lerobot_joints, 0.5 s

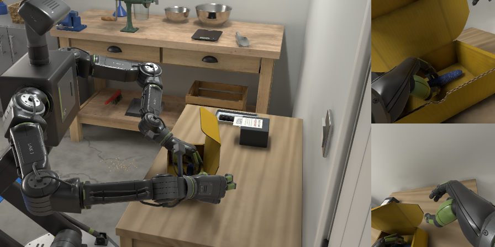R joints 60 63 -59 78 127 -34 20, 614 -301 160, 18 89 -42, 98 -20 -1, 40, tips 15 19 124, 24 74 125, 6 74 125, -9 40 66, -22 39 59. L joints 79 15 -102 99 18 -63 111, 530 -90 23, 25 -35 -90, -96 4 -28, 19, tips 15 -30 124, 24 -64 125, 6 -64 125, -10 -43 56, -22 -41 51. Torso joints 342. Base. Camera 552 -1324 871, -3 88 -47, 100 5 3
{"right_j1.pos": 60.2, "right_j2.pos": 63.4, "right_j3.pos": -59.0, "right_j4.pos": 78.4, "right_j5.pos": 126.9, "right_j6.pos": -34.1, "right_j7.pos": 19.7, "right_grip.pos": 42, "right_thumb_x.pos": 14.8, "right_thumb_y.pos": 19.2, "right_thumb_z.pos": 124.3, "right_index_x.pos": 23.9, "right_index_y.pos": 74.1, "right_index_z.pos": 125.5, "right_middle_x.pos": 5.9, "right_middle_y.pos": 74.2, "right_middle_z.pos": 125.2, "right_ring_x.pos": -9.5, "right_ring_y.pos": 39.9, "right_ring_z.pos": 65.7, "right_little_x.pos": -21.5, "right_little_y.pos": 38.9, "right_little_z.pos": 59.3, "left_j1.pos": 78.8, "left_j2.pos": 14.7, "left_j3.pos": -102.1, "left_j4.pos": 98.7, "left_j5.pos": 17.7, "left_j6.pos": -62.6, "left_j7.pos": 110.7, "left_grip.pos": 20, "left_thumb_x.pos": 14.6, "left_thumb_y.pos": -29.8, "left_thumb_z.pos": 124.4, "left_index_x.pos": 24.3, "left_index_y.pos": -63.5, "left_index_z.pos": 125.3, "left_middle_x.pos": 6.0, "left_middle_y.pos": -63.7, "left_middle_z.pos": 125.5, "left_ring_x.pos": -10.1, "left_ring_y.pos": -43.3, "left_ring_z.pos": 55.8, "left_little_x.pos": -21.8, "left_little_y.pos": -41.5, "left_little_z.pos": 51.1, "t1.pos": 342.3, "forward.pos": 0.0, "left.pos": 0.0, "turn_left.pos": 0.0}

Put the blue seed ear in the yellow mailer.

{"right_j1.pos": 60.2, "right_j2.pos": 63.4, "right_j3.pos": -59.0, "right_j4.pos": 78.4, "right_j5.pos": 126.8, "right_j6.pos": -34.1, "right_j7.pos": 19.7, "right_grip.pos": 42, "right_thumb_x.pos": 14.9, "right_thumb_y.pos": 19.6, "right_thumb_z.pos": 124.5, "right_index_x.pos": 23.8, "right_index_y.pos": 73.2, "right_index_z.pos": 125.0, "right_middle_x.pos": 5.9, "right_middle_y.pos": 73.4, "right_middle_z.pos": 124.8, "right_ring_x.pos": -9.5, "right_ring_y.pos": 40.0, "right_ring_z.pos": 66.5, "right_little_x.pos": -21.4, "right_little_y.pos": 38.8, "right_little_z.pos": 59.2, "left_j1.pos": 79.0, "left_j2.pos": 14.9, "left_j3.pos": -102.0, "left_j4.pos": 98.8, "left_j5.pos": 17.9, "left_j6.pos": -62.4, "left_j7.pos": 110.5, "left_grip.pos": 6, "left_thumb_x.pos": 14.6, "left_thumb_y.pos": -28.7, "left_thumb_z.pos": 124.4, "left_index_x.pos": 24.3, "left_index_y.pos": -64.5, "left_index_z.pos": 125.3, "left_middle_x.pos": 6.0, "left_middle_y.pos": -64.7, "left_middle_z.pos": 125.5, "left_ring_x.pos": -10.2, "left_ring_y.pos": -43.6, "left_ring_z.pos": 55.5, "left_little_x.pos": -21.1, "left_little_y.pos": -40.7, "left_little_z.pos": 52.0, "t1.pos": 342.3, "forward.pos": -0.1, "left.pos": 0.2, "turn_left.pos": 0.0}
